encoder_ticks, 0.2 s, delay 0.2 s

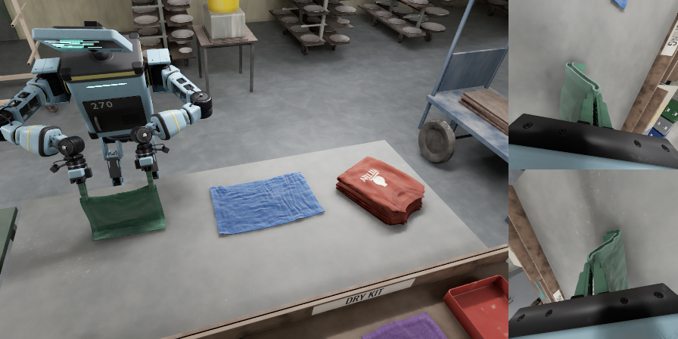R joints 105 29 -94 92 61 -71 -23, 610 -118 1003, 51 3 -86, -86 -4 -51, 5. L joints 102 31 -89 96 57 -78 -19, 597 135 1002, 51 2 -86, 86 4 51, 4. Torso joints 477. Base. Camera 1696 245 2004, -72 22 -66, 26 96 3
3246,2377,978,3100,2738,1240,1783,5,3206,2399,1031,3140,2694,1165,1833,4,477,0,0,2048

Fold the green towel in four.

3217,2413,935,3223,2624,1244,1906,6,3171,2434,985,3257,2586,1171,1946,0,477,0,0,2048
